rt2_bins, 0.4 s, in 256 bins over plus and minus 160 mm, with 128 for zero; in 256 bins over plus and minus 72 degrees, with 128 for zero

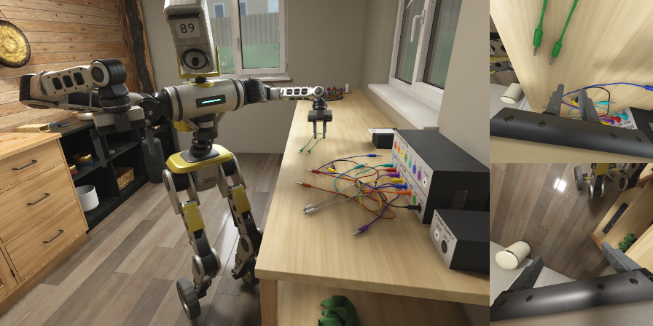R 314 -344 260, 0 0 -100, 0 100 0, 110. L 160 512 93, 35 -31 -88, 68 73 1, 29. Base. Camera 1064 -433 507, -80 47 -38, 53 85 -6

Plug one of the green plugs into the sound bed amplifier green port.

0 128 128 128 128 128 128 0 86 129 114 128 127 104 189 128 128 128
